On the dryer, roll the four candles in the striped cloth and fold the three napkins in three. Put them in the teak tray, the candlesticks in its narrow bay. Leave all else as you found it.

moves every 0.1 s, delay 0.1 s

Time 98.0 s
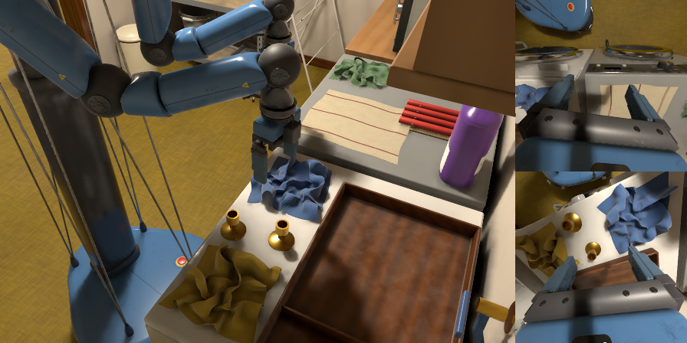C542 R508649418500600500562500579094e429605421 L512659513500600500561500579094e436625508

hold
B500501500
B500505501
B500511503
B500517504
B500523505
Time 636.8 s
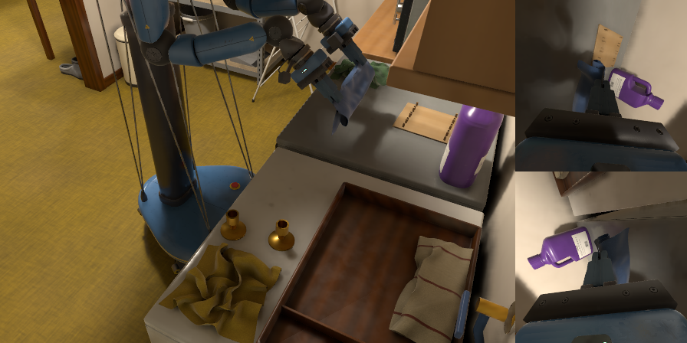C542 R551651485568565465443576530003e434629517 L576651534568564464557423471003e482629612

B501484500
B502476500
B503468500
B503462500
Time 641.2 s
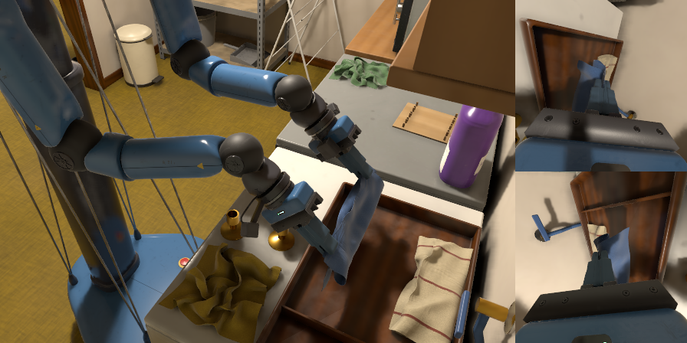C542 R533654367568565465443576530003e416624406 L558654415568564465557423470003e459624489

R528505485 L529504485
R528506486 L529505486
R528507486 L528507486
R528508486 L527508486
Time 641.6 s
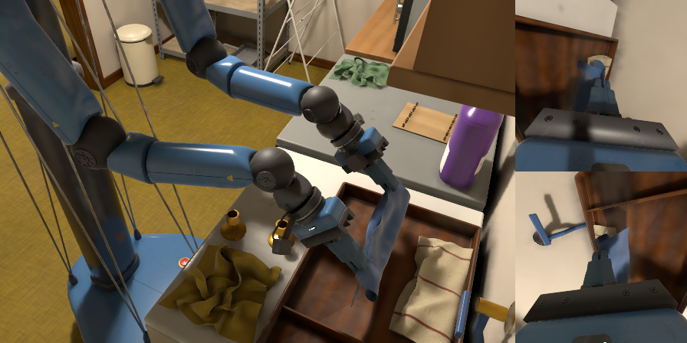C542 R544656361568565465443576530003e429619402 L570656409568564464557423470003e470619481

R525509487 L525509487
R523511488 L523511488
R518513491 L518513491
R514514493 L513514493
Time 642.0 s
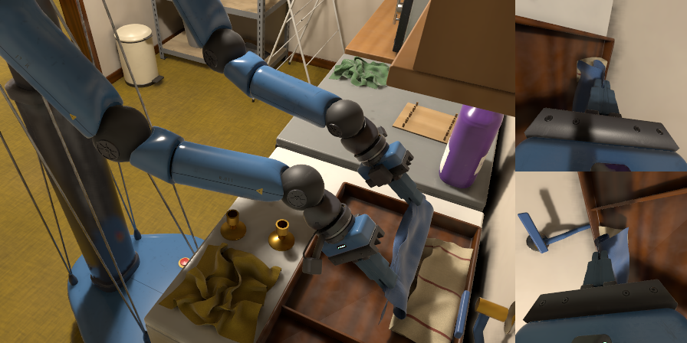C542 R557661354568565465443576530003e442610397 L583661403568564465557423470003e481610473

R508512496 L508512496
R505508498 L505509498
R502505499 L502505499
R500501500
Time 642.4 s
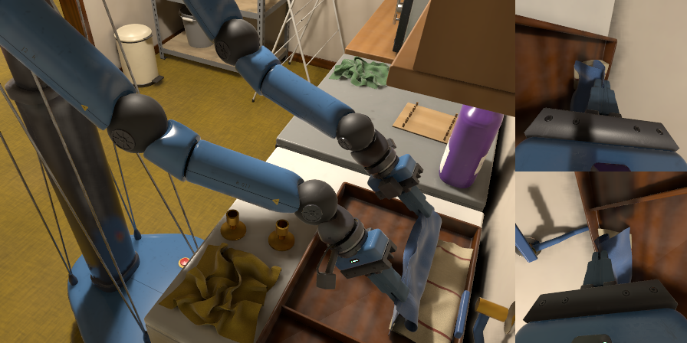C542 R562666352568565465443576530003e449603394 L587666400568564465557423470003e488603468

hold
hold
hold
hold
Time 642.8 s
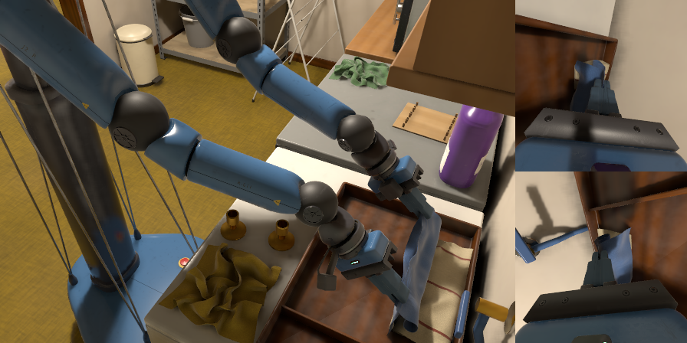C542 R562667352568565465443576530003e450603394 L587667400568564465557423470003e488602468

hold
R498502501 L499501501
R497504501 L497504502
R496506502 L496507502
R495508503 L495508502
R494510503 L494509503
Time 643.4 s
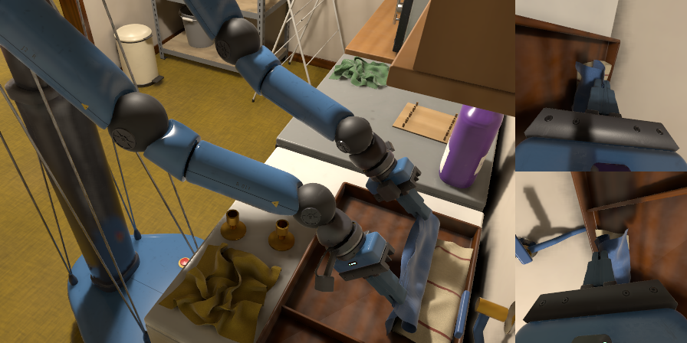C542 R561668352568565465443576530003e449603394 L586669401568564464557423470003e488603468

R493510503 L493510504
R493510504 L493510504
R494509504500500501500 L493510504500500501500
R493509503 L493509503501500502500
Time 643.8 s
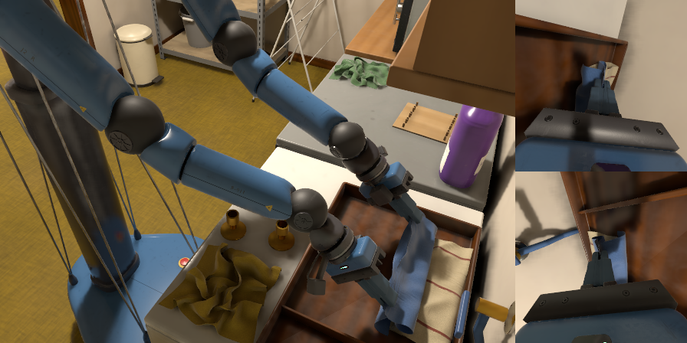C542 R559672353568565465443576530003e447605395 L584672402568564465557423470003e486605470

R492510503500500501500 L493510504
R492510504501500501500 L492510504501500501500
R493509504501500501500 L492509504
R492508504501500501500 L492507504500500501500
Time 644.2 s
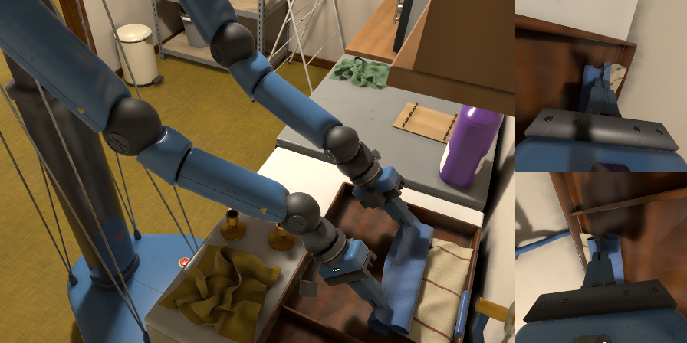C542 R555677355567566465441575530003e445607396 L581677404567566465559425469003e485606470

R491507505 L491507504500500501500
R490507505500500501500 L490507505501500501500
R491506505500500501500 L491506505501500501500
R490506505501500502500 L490506505501500502500
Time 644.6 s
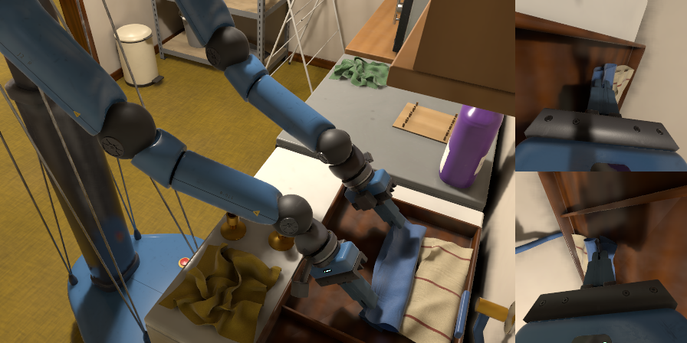C542 R552681357566567466440574531003e442610397 L577681406566567466560426469003e482609472

R490505505 L490506505
R491504505 L491505504
R492504504500500501500 L492503504500500501500
R494503503 L494502503
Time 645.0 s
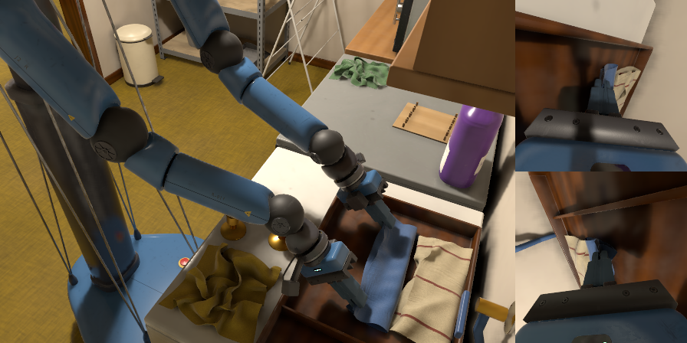C542 R548683359565569467439573532003e438613399 L573683408564569466561427468003e478613475

R496501502 L496502503
R498500501 L498500501
hold
hold
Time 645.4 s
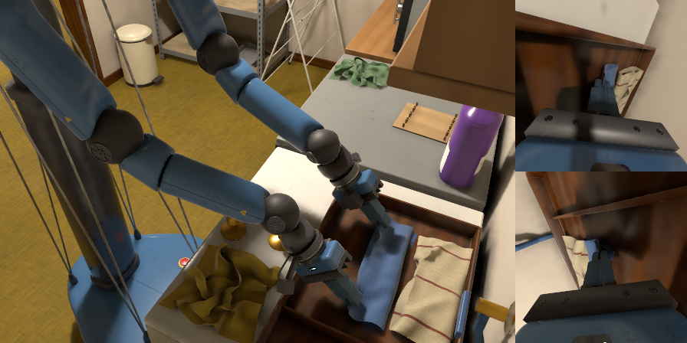C542 R546684360564569467438572532003e436614400 L571684409564569466562428468003e476614476

hold
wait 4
R500496499 L501496500
R502492498 L502492499
R503487498 L503488498
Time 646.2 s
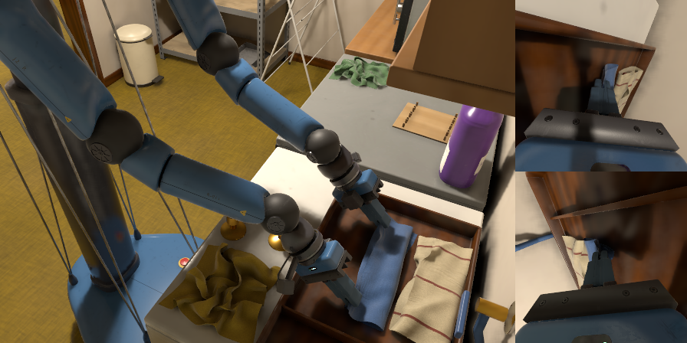C542 R546683360564569467438572532003e436615400 L571683409564569466561428468003e476614476

R505484498500500499500 L505484497500500499500
R506483497 L506483497
R507483496499500499500 L507483497499500499500
R508484496499500499500 L508483496499500498500
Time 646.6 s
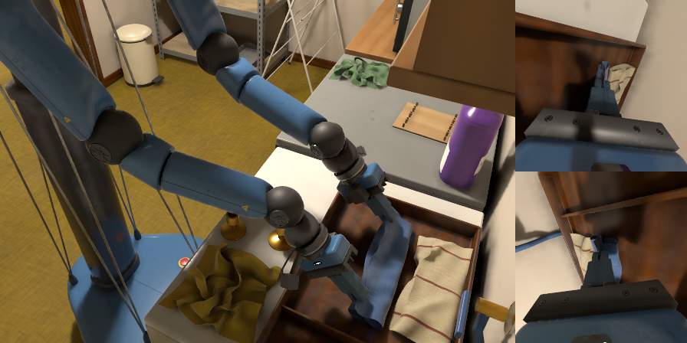C542 R548677359565569467439573532003e436615399 L573677408564569466561427468003e476614476

R509484495499500498500 L509484495
R509484495 L509485495
R510485495 L510485495499500499500
R511485494500500499500 L511485495
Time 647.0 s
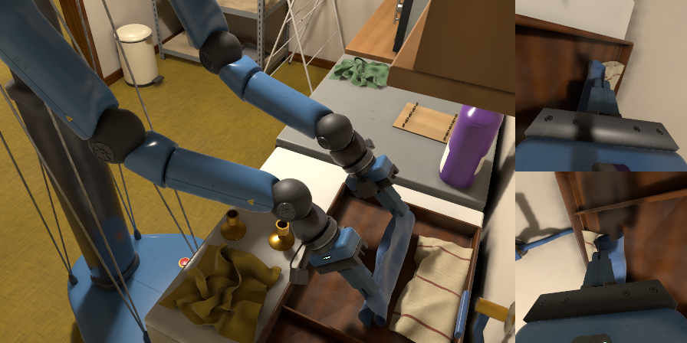C542 R552670357566567466440574531003e438613399 L577670406566567466560426469003e478613475

R511485494499500498500 L512485494499500499500
R513486493 L513485493499500498500
R514488493499500499500 L513488493
R514490493 L514491493500500499500
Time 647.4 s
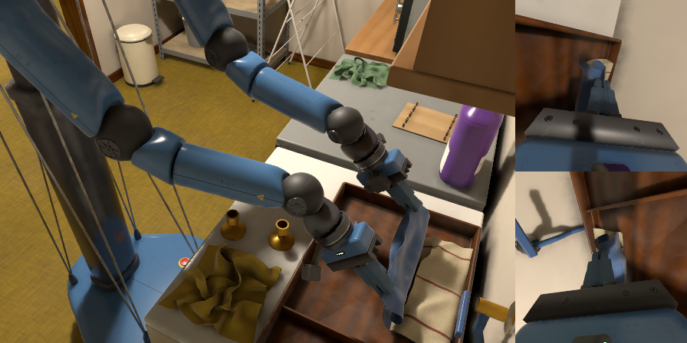C542 R557664354567565465442576530003e442610397 L582664403567565465558424470003e482610473

R513494493499500499500 L514494493500500499500
R513499493499500498500 L513499494499499498500
R511503495499500497500 L511503495498499497500
R508503496 L508503496
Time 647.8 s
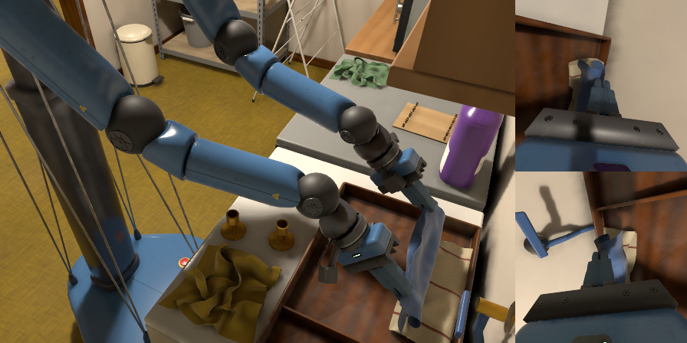C542 R563662351568564464443577529003e449604394 L588662400568564465557423471003e488603469

R505502498 L505502497
R502501499500500499500 L502501499500500499500
hold
hold
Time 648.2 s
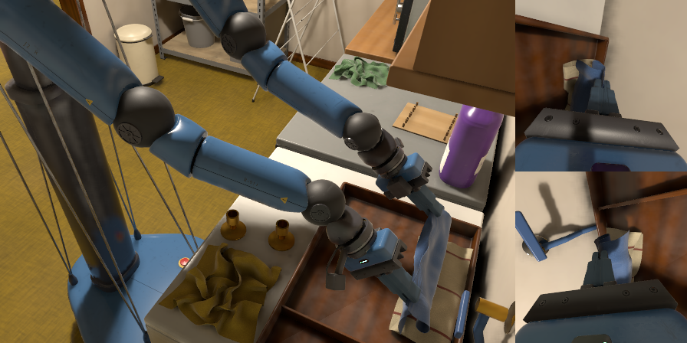C542 R566663350570562464445579528003e452600393 L591663398570562464555421472003e491599466

hold
hold
hold
hold
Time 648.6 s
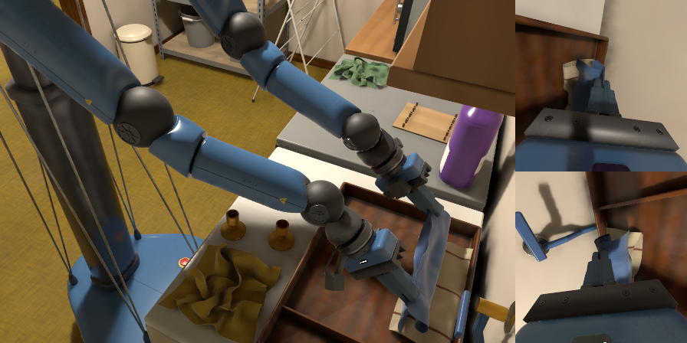C542 R565663350570562464445579529003e452600393 L591663398570561464555421472003e491599466

R499501501 L499501501
R497503502 L497503501
R495506502 L495506502
R494507503 L494507503
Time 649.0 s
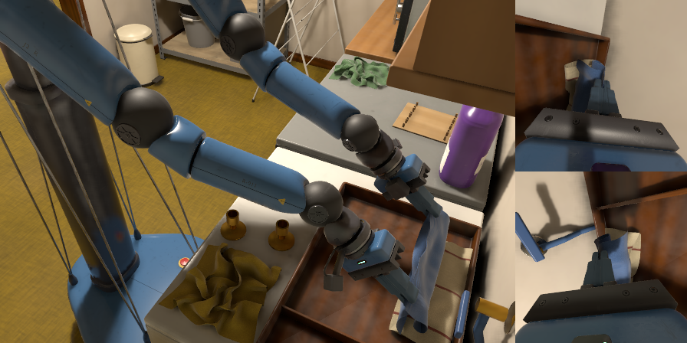C542 R565664350570562464445579529003e452600393 L590664399570562464555421472003e490599466

R493506504 L493507504
R492505505 L492505504500500501500
R490505505500500501500 L490505505
R490504505 L490504505
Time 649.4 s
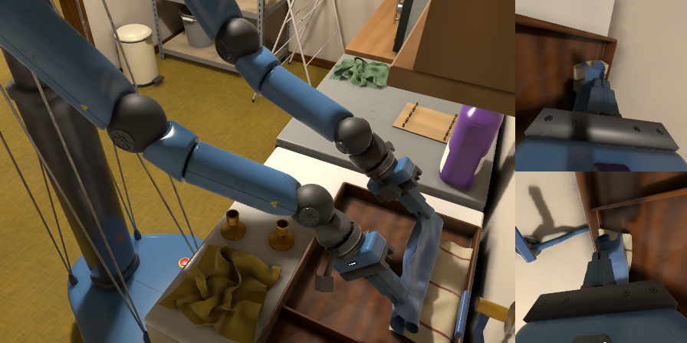C542 R561667352570562464445578529003e449604395 L587667400570562464556422472003e488603468

R490505505500500501500 L490505505
R491505505 L490505505501500501500
R492505504501500501500 L491506505
R491507504 L492506504501500501500
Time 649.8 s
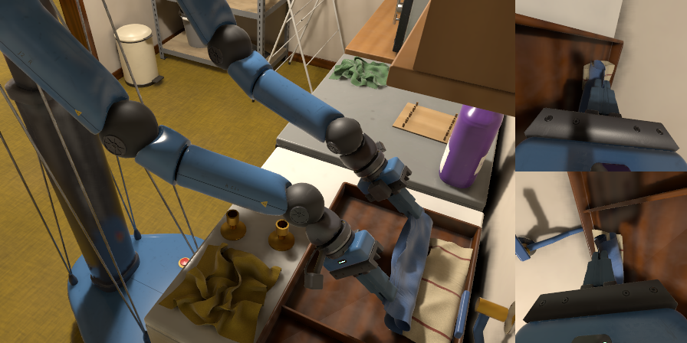C542 R557669354569563464444578529003e444608396 L583669403569563465556422471003e483608471

R491507504500500501500 L492506504
R492507504500500501500 L491507504500500501500
R492507504501500501500 L491508505500501502500
R492507504501500501500 L492507504
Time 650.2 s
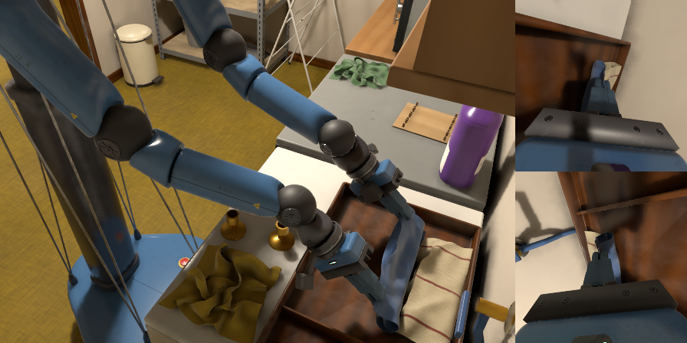C542 R554673356568565465443576530003e441611398 L579673404568564465557424471003e480611473

R492507504 L492508504501500501500
R492507504501500501500 L492507504501500501500
R492508504501500502500 L493507504501500502500
R492508504 L492508504
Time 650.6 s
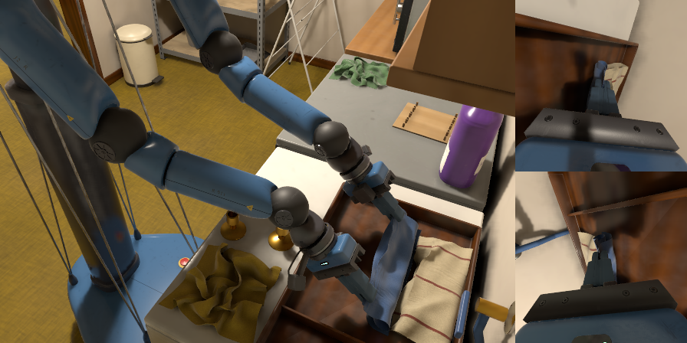C542 R550676358567566466441575531003e438613399 L576676406566566465559425469003e478613475

R493508504500500501500 L493508504
R493508504501500501500 L493508504501500501500
R493509504501500502500 L493508503
R493509503 L493509503500500502500
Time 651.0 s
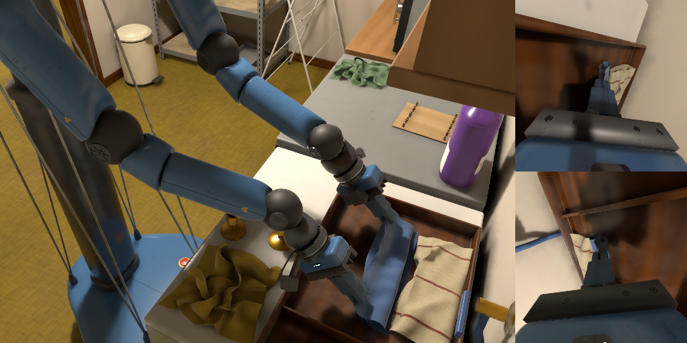C542 R547680359565568466440573531003e436614399 L573680408565568466560427468003e476614476

R494508503500500501500 L495509503
R496507502 L496507502501500501500
R498505501501500501500 L497505502
R498503501 L498503501
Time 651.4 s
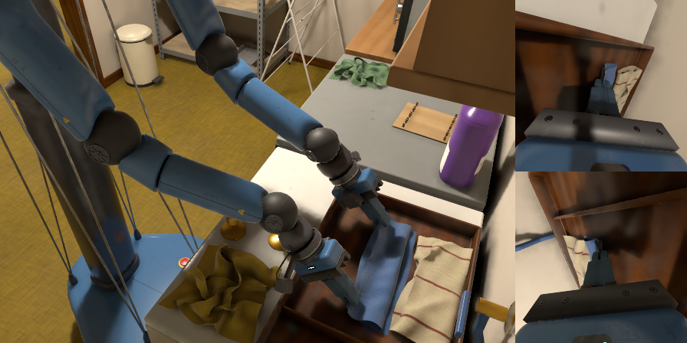C542 R545683360564569467439572532003e435615400 L570683409564569467561428468003e475615477

L499502501
hold
hold
hold
R500499500500500501523 L500498500500500501523
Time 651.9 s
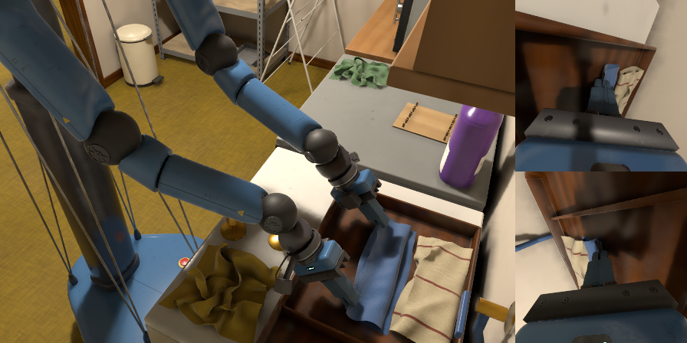C542 R545684361564570467438572532003e435615400 L570684409564569467561428468003e475615477

R500498500501500502500 L499498500501500502500
R500498501501500502500 L499498500501500502500
R499498500 L499498500501500502500
R499499500500500501500
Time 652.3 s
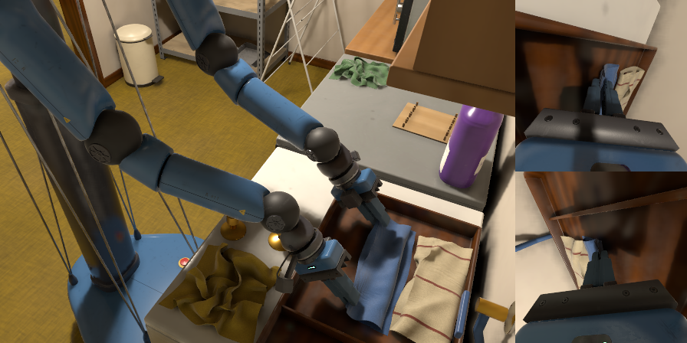C542 R545683361562571468437570533009e435615400 L570684409562571467563430467018e475615477

hold
hold
hold
R499499501501500501500 L499500501501500501500
R497499502502500502500 L498499501501500503500
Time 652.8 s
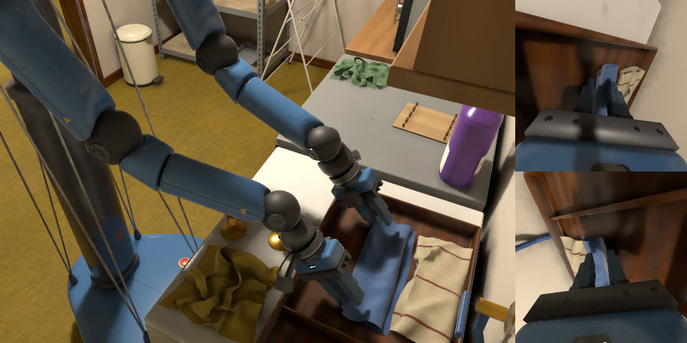C542 R544683361562572468436569533026e435615400 L570683409562572468564430467026e476615477

R496499502502500504500 L496499502502500504500
R495500502502500505500 L495499503503500505500
R494499503503500506500 L493499503503500506500
R492499504503500506500 L493499503503500506500
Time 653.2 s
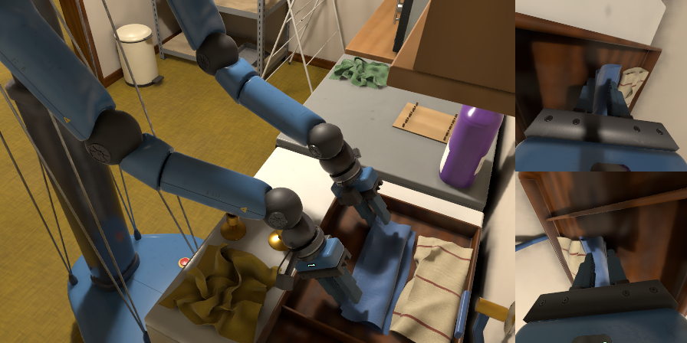C542 R543683361558576470433565535026e435615400 L568683410557576470568435465026e476615477

R492499504503500506500 L492500504503500506500
R492499505503500506500 L492499505503500506500
R493498504503500504500 L492498505502500504500
R493498503502500503500 L493498503501500503500
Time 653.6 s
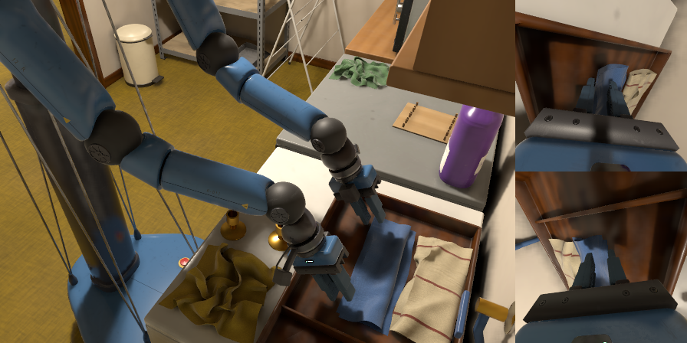C542 R540683363550582474427557538026e435615400 L565683412550582474573443462026e476615477

R494496502 L494496502501500502500
R495494502500500501500 L496494502
R496493502 L496492502
R496491502 L496491502
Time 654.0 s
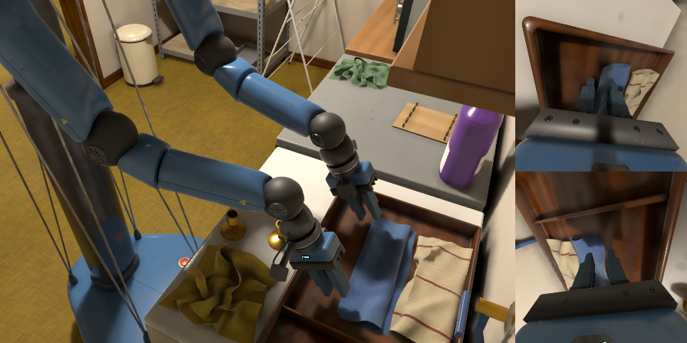C542 R537681364548584475425554539026e433616400 L563681413548584475575446461026e474616478

R497490502 L497491502501500501500
R498491502501500501500 L498491501
R499493501 L499493500
R500495500 L500496500
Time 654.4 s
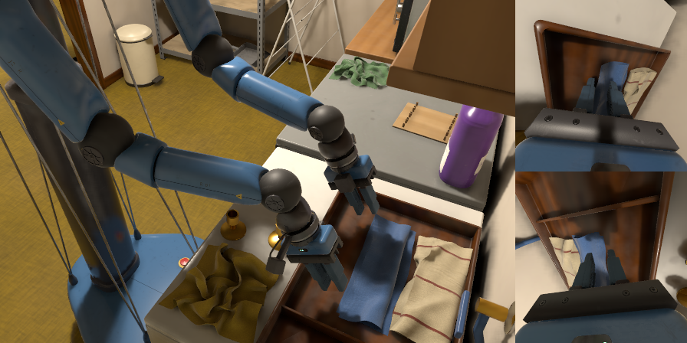C542 R536677365547585476425553539026e432617401 L561677414547585476575447461026e473617479

hold
hold
hold
R498490501500500500540 L497490502500500500540
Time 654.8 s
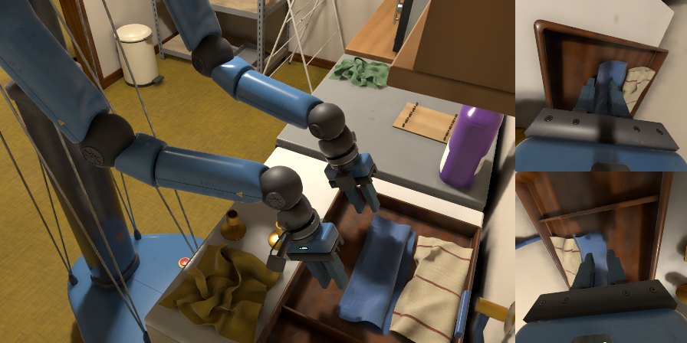C542 R536676365547585476425553539026e431617401 L561676414547585476575447461026e473617479

R495479503500500500540 L494479503500500500540
R491470507500500501540 L489470503500500501540
R487466510500500501540 L485466505500500501540
R484474512501500501540 L482474506501500501540
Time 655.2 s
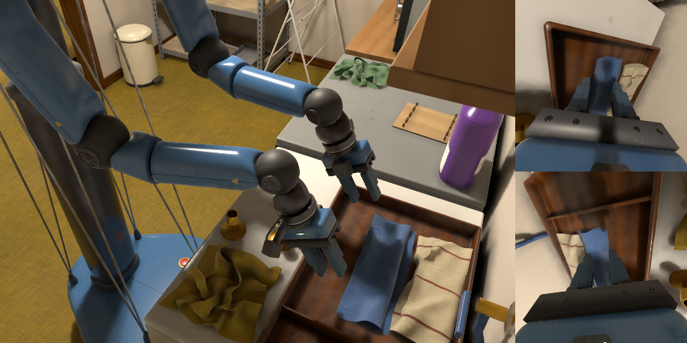C542 R533666367546585476424552539038e429619402 L558666415546585476576448461047e470619481

R482488513501500502535 L479487507501500502500
R480496515501500502500 L476496508501500502500
R478499516501500502500 L473500509501500502500
R475501519501500502500 L470501510501500502500
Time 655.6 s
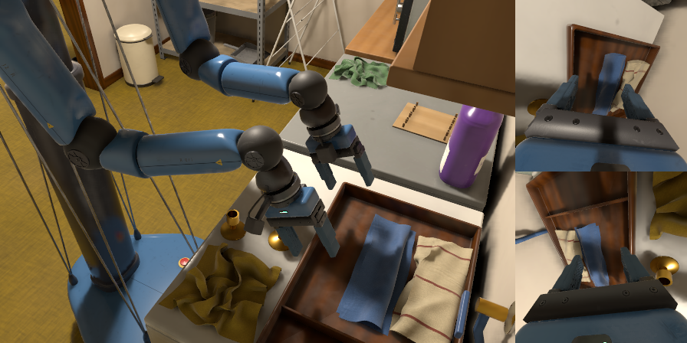C542 R526661373545586477423550540069e423622405 L550661418545586477576450460080e464622485

R473501521501500502500 L468501511501500502500
R470501522501500502500 L465501512501500502500
R468501523501500502500 L462501513501499502500
R466503525501500502500 L459502513501500502500
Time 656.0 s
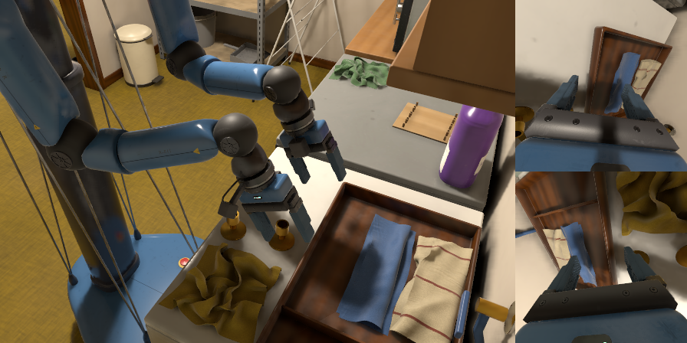C542 R512662383542588478422547541080e412626408 L533662423542588478578453459080e455626491

R464504527501500502500 L457504513501500502500
R461504529501500502500 L455505515501500502500
R460505530501500502500 L453505516501500502500
R462505528501500502500 L455505515501500502500
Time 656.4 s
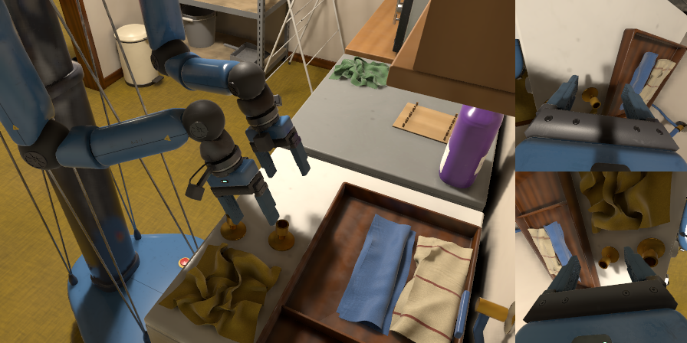C542 R496663395540590479421545541080e397629412 L514663430540589480579455459080e444629501

R466505525 L459505513501500502500
R475504519501500501500 L470504509
R484504512 L481503506
R493502506 L491502503
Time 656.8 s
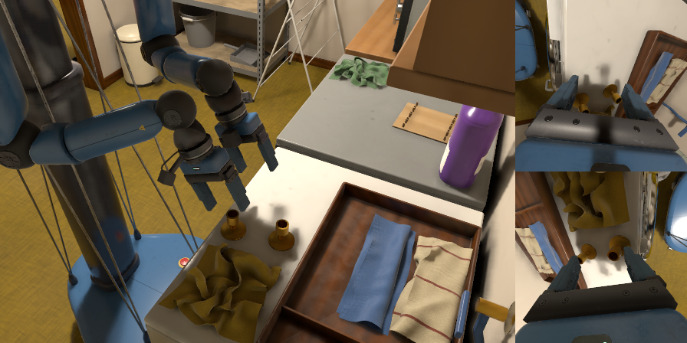C542 R483665405538590480420543542080e383629412 L498665435538590480580457459080e436629512

R498501502
hold
hold
B500499500
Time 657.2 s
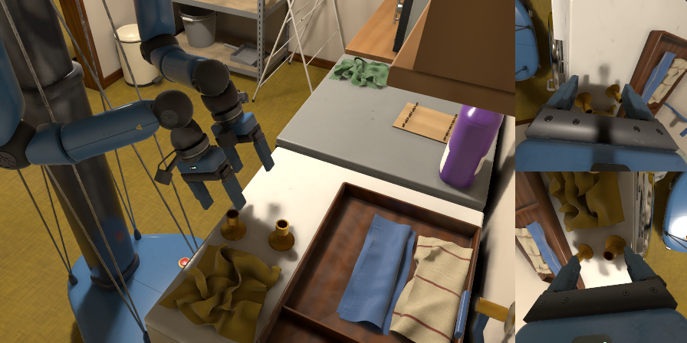C542 R482666406538591481420543542080e381629412 L497666435538590480580457458080e435629514

B499494500
B498486500
B497475500
B496465500
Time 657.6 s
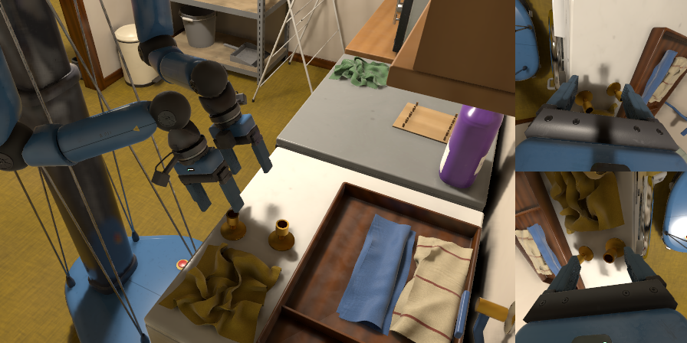C542 R480665403538591480420542542080e380629410 L495666433538590480580457459080e433629512

L497499496501500500500 B495458500
B495454500
B495452500
B495452500
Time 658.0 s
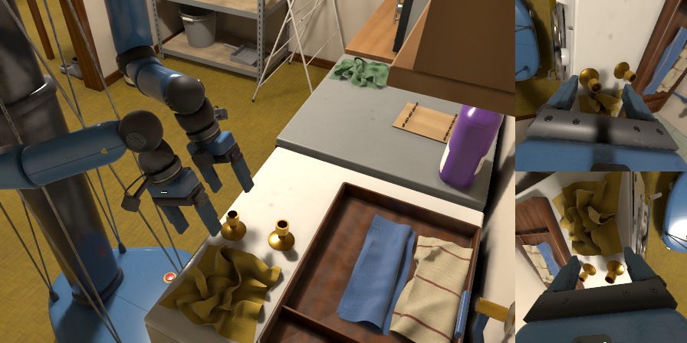C542 R468665387538591481420542542080e370629396 L484665416538591481580458458080e423629497

B495454501
B495459501
B496466500
B497474499
